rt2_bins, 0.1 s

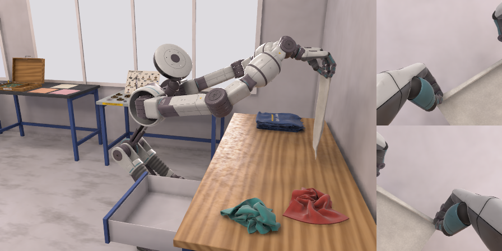R 1037 15 1339, 52 9 -85, 84 14 53, 0, tips 20 51 153, 31 60 154, 6 64 155. L 1000 262 1336, 52 9 -85, -84 -14 -53, 0, tips 19 -53 151, 26 -65 153, 4 -68 154. Base. Camera 1023 -1729 1587, -38 87 -31, 92 40 0

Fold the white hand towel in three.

0 128 128 124 127 129 127 255 128 128 128 128 128 128 128 128 128 128 127 123 128 128 128 255 128 128 128 128 128 128 128 128 128 128 128 128
